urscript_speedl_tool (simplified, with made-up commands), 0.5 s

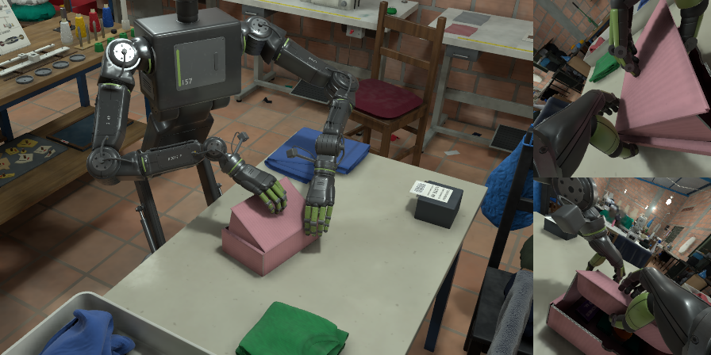R 35 940 1324, 36 93 -2, 79 -32 -53, 47, tips 15 16 125, 21 76 125, 4 79 125, -12 76 121, -28 76 109. L 150 998 1315, 1 100 -10, 25 9 96, 75, tips 15 -2 124, 21 -91 125, 4 -92 125, -13 -92 122, -27 -93 108. Base. Camera 1059, 1 54 84, 100 -2 0

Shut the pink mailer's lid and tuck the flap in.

right: speedl(in_tool([0.002, -0.013, 0.001, 0.13, 0.02, 0.04]), a=5)
right: rq_move(165)
right: set_thumb([0.000, 0.000, 0.000])
right: set_index([0.000, 0.002, 0.000])
right: set_middle([0.000, 0.000, 0.000])
right: set_ring([0.000, 0.002, 0.001])
right: set_little([0.000, 0.000, 0.000])
left: speedl(in_tool([-0.001, 0.000, 0.001, 0.00, 0.00, 0.00]), a=5)
left: rq_move(57)
left: set_thumb([0.000, 0.000, 0.000])
left: set_index([0.000, 0.000, 0.000])
left: set_middle([0.000, 0.000, 0.000])
left: set_ring([0.000, 0.000, 0.000])
left: set_little([0.000, 0.000, 0.000])
set_base([0.000, 0.000, 0.000])
